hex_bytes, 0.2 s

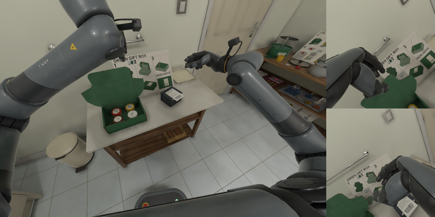R 115 231 487, -92 37 14, 14 0 99, 24, tips 17 26 123, 25 67 125, 6 67 124, -13 40 67. L -157 171 439, -6 95 31, 17 31 -93, 24, tips 17 -27 123, 25 -67 125, 6 -67 125, -13 -40 67. Base. Head -8 48. Camera 579, 0 74 67, 100 0 0

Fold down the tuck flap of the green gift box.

800800800800800800BE8800800800800800800800800800800800800800800800800800800C168008008008008008008008008008008008008B3809955800800
